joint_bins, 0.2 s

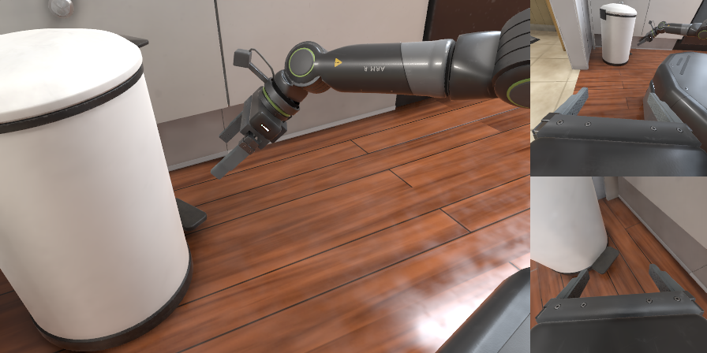R joints 9 36 71 -112 44 -45, 579 -438 141, 69 27 -67, 36 -93 0, 110. L joints -52 69 120 -22 34 -123, 254 326 291, 54 -76 -36, -81 -59 1, 110. Torso joints 107. Camera 271 68 488, 34 -75 -57, -93 -37 -7

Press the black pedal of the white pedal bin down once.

done
